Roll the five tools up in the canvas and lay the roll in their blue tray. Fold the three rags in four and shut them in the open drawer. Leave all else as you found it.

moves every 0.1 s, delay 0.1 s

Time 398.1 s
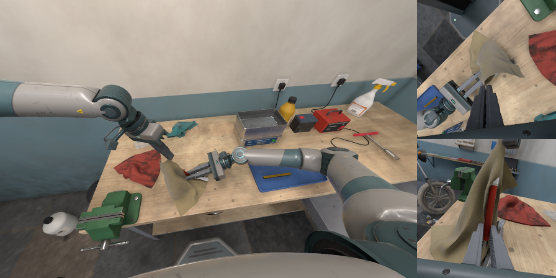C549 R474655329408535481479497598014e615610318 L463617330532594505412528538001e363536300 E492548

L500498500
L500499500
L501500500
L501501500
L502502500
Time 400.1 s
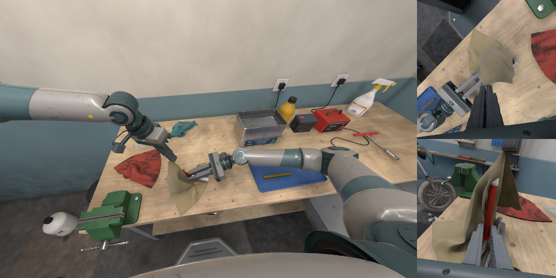C549 R475658329409537481479498598014e615609318 L465622331532595504412528538001e365539303 E492548

hold
hold
hold
hold
L499493499
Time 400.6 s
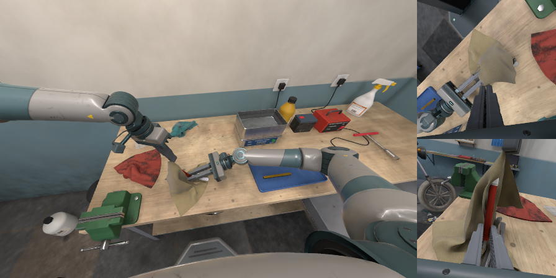C549 R475658329409537481479498598014e615609318 L465622331532595504412528538001e365539303 E492548

hold
hold
L500497498
hold
L501504499500500500510
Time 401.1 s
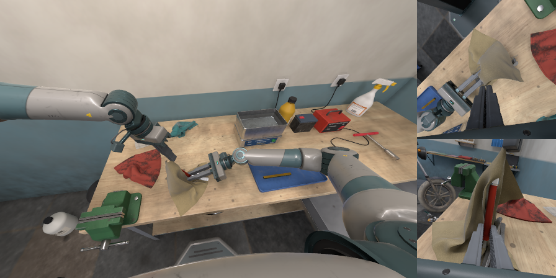C549 R475658329409537481479498598014e615609318 L465621331532595504412528538001e364539303 E492548

L501506499500500500508
L501508498500500500506
hold
L500502498500500500510
L500499498
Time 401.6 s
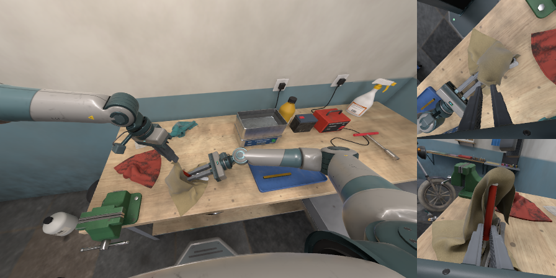C549 R475658329409537481479498598014e615609318 L465623331532595504412528538017e365540303 E492548

L500498498500500500509
L499495499
L498492498500500500509
L497489498
L496488498
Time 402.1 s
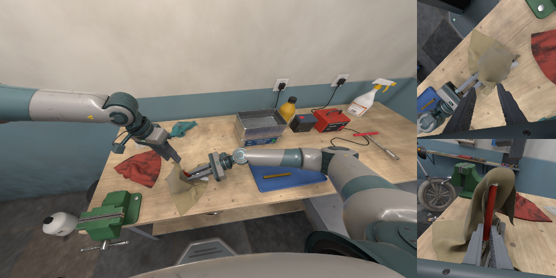C549 R475658329409537481479498598014e615609318 L465622331532595504412528538045e364540303 E492548

L496488497500501500500
L497490495500502500503
L498491492501506501500
L498492489501509501500
L499493485502513502500
